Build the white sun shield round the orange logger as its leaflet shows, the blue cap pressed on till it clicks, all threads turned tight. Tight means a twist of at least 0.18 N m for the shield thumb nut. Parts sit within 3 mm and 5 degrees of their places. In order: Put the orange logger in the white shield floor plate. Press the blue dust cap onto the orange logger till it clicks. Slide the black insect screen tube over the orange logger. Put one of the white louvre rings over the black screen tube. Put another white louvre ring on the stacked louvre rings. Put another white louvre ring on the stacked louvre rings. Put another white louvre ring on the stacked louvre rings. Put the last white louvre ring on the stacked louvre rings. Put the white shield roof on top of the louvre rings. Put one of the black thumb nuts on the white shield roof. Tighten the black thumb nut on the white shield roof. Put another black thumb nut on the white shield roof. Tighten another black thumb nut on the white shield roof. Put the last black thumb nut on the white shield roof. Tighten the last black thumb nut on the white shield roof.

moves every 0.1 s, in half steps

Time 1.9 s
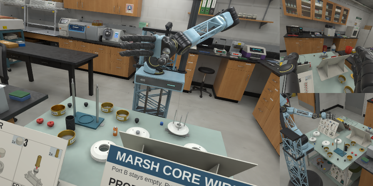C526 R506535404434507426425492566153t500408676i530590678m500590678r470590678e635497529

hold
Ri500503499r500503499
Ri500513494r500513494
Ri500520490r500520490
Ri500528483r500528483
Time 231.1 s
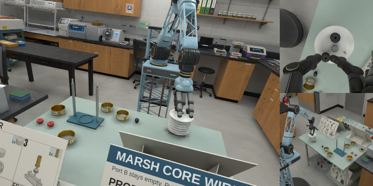C526 R567614457500600499505499400021t500475675i530620660m500519677r470621660e565469545

R500500500501582498500m500487495r500492506
R500500500501600498500t500511497i500492506m500486496r500492506
R500500500500602500500i500492505m500486495r500492505e547506502
R500498500500602500500i500492505r500492505
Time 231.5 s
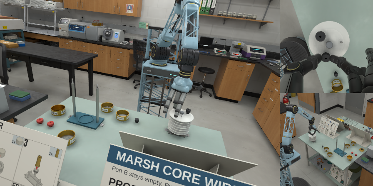C526 R567614457500600500440500420020t500477675i530610668m500519677r470610668e572470545

R500500500500600500500i500492505r500492505
R500500500500600500500i500492505r500492505
R500500500500600500500t500508497m500488496
R502500501500600500500t500503499i500500499m500495498r500500499
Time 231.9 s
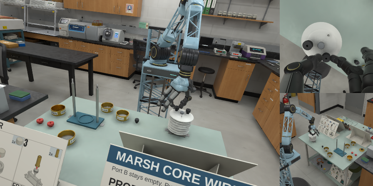C526 R567614457500600500402500479020t500477675i530602673m500520677r470602673e580472546

R500500500500600500500t500499500i500505497m500499500r500505497
R500500500500550500500m500500499
R500500500500474500500t500499500m500500499
R500500500500418500500t500498500
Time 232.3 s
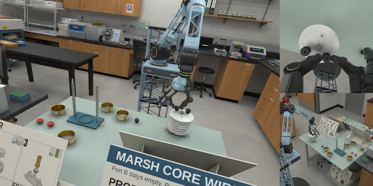C526 R567614457500600500400500494023t500476675i530607670m500522677r470607670e584473546

R500500500500400500500m500499500
R502500501500398500500
R500500500500400500500e466494499
R500500500500400500500
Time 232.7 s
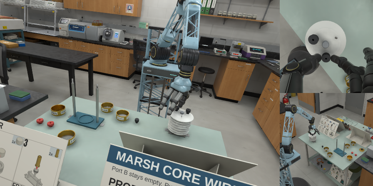C526 R567614457500600500429500430025t500474675i530607670m500522677r470607670e576471546

R502500501500400500500
R500498500500400500500i500518487m500501501r500518487
R497498501500400500500t500503500m500498501
R500500500500402500500i500513490m500496499r500512490
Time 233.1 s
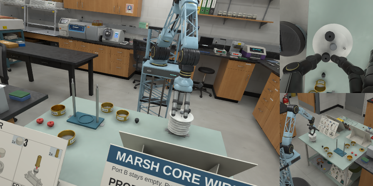C526 R567614457500600500492500400024t500474676i530622659m500522678r470623659e568470545

R500500500500450500500t500507498i500499501m500490496r500499500
R498500499500526500500t500511496i500493506m500485494r500493506
R498500499500582500500i500493506r500493506
R498500499500600500500t500511496i500491507m500486495r500494504
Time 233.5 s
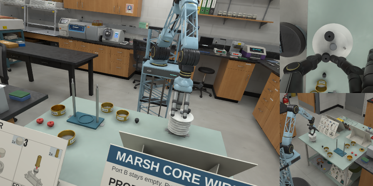C526 R567615457500600500472500404020t500476675i530617664m500519677r470614666e568470545

R500498500500602500500i500492506r500495504
R500498500500602500500i500493505r500495503
R500500500500600500500r500494504
R499500502500600500500e547508502
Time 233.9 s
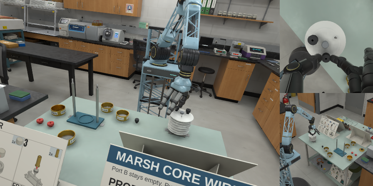C526 R567615457500600500416500446020t500476675i530609669m500519677r470607671e576471545

R499498502500600500500t500509497i500498501m500488496r500496502
R502500501500600500500t500504499i500499500m500495499r500500499
R500500500500598500500t500499500i500501499m500499500r500503498
R500500500500550500500m500500499
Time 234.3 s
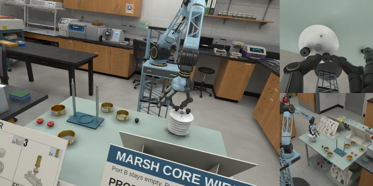C526 R567614457500600500401500512022t500476675i530608669m500521677r470607670e585473546

R502500501499474502500t500499500m500500499
R499500502500418500500t500499500
R500498500500400500500
R499498497500398500500
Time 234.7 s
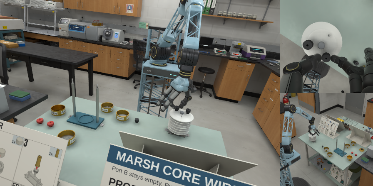C526 R567614457500600500409500459024t500475675i530609669m500522677r470608670e580472546

R500500500500400500500
R499500502500400500500t500501500m500498500
R499500502500400500500m500499500
R500500500500400500500t500499500i500512491m500502501r500515489
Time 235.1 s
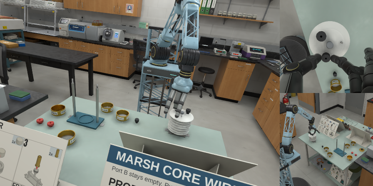C526 R567614457500600500458500409024t500474675i530610669m500522677r470609670e572470545

R500500500500400500500t500503499i500514489m500496499
R500500500500402500500t500507498i500505496m500490497r500505496
R500498500500426500500t500511497i500494504m500485495r500496503e478498499
R500498500501464498500r500492506
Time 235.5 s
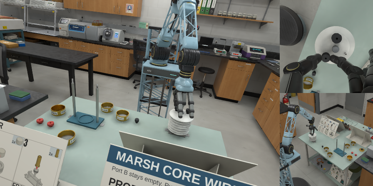C526 R567615457500600500516500401020t500476675i530615664m500519677r470616664e565470545

Rt500511497i500492506m500486495r500492506
R498500499500500500500i500492505r500492505
Ri500492505r500492505
Ri500492505r500492505
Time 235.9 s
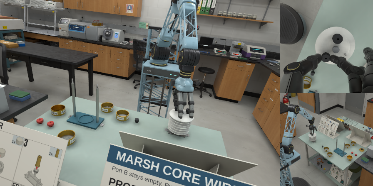C526 R567615457500600500517500401020t500476675i530606670m500519677r470607670e565470545

R498498499500510500500i500492505r500492505
R500498500500544500500i500492504r500493504
R500500500500578500500
R500500500500598500500
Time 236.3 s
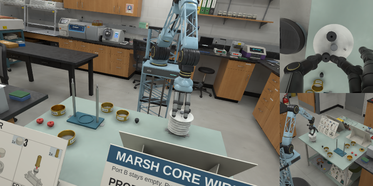C526 R567615457500600500489500401020t500476675i530598675m500519677r470600675e568470545

R500500500500602500500i500497501r500498500
R500500500500600500500
R500500500500600500500r500498501
R500500500500600500500r500497501
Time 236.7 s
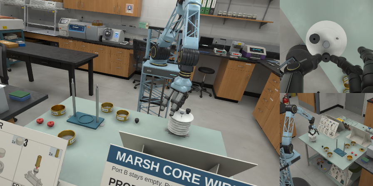C526 R567615457500600500421500439020t500477675i530595676m500520677r470597675e575471545

R500500500500600500500
R500500500499600502500t500506498m500491497r500499500e549510503
R500500500499600502500t500501500m500498500r500502499
R502500501500582500500t500499500m500501500r500503499
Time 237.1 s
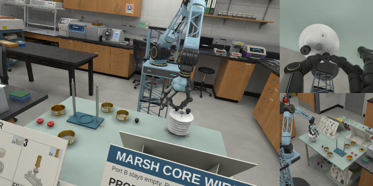C526 R567614457500600500400500505022t500477675i530595676m500521678r470596676e584473546

R500500500500512500500
R500500500500442500500t500498500m500500499
R500500500500404500500
R500500500500398500500
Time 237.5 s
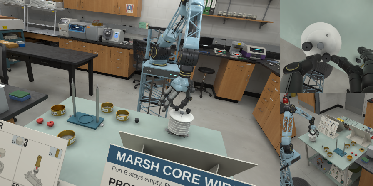C526 R567615457500600500405500467025t500475676i530595676m500522677r470598675e581472546

R500500500500400500500
R500498500500400500500
R500498500500400500500
R500498500500400500500
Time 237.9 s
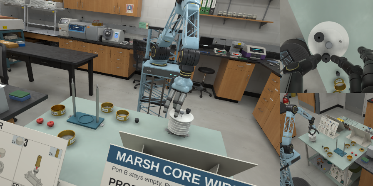C526 R567614457499600500450500414025t500474676i530595676m500522677r470598675e573470545

R499500502500400500500t500499500i500530481m500500501r500527482e466496499
R497500501500400500500t500501500m500501501
R500500500500418500500t500505499i500520487m500494499r500518488
R498500499500488500500t500509497i500499500m500487496r500497502
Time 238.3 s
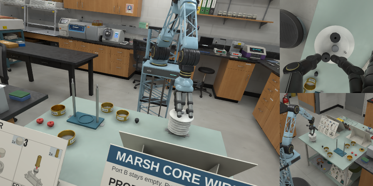C526 R567615457500600500509500400022t500475676i530622659m500520677r470622659e566470545

R500500500501558498500t500511496i500493506m500485494
R500500500501596498500i500492506r500492506
R498500499500602500500t500512497i500492506m500486495r500492505
R500498500500602500500r500492505
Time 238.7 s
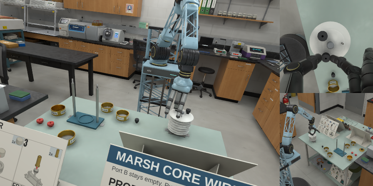C526 R567615457500600500447500415020t500476675i530609670m500519677r470611667e571470545

R500500500500600500500i500497502r500492505
R500500500500600500500r500492505
R500500500500600500500t500510496r500492505
R500500500500600500500t500506498i500502499m500491497r500497502e550510502
